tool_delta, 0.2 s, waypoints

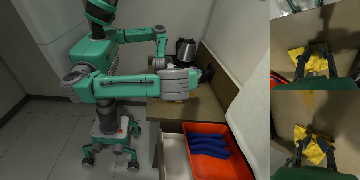R 293 606 665, -5 94 32, -8 32 -94, 23. L 174 611 720, 14 99 -1, 9 0 100, 21. Base. Camera 1400, 0 64 77, 100 1 0

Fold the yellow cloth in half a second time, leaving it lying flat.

R501496504498500500516 L500500502500500500501 B500500500
